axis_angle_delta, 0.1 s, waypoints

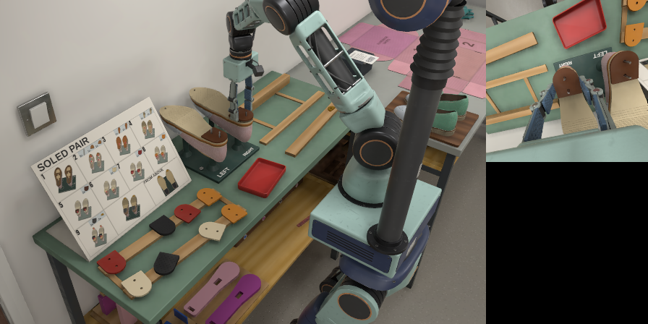R 510 -117 164, -1 0 -100, 0 100 0, 59. Base. Camera -278 934 1006, 47 -63 -62, -80 -60 0

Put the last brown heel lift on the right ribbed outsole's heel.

position: 0.0 0.0 -0.4; gripper: 5.1
base: 0.0 0.1 0.0
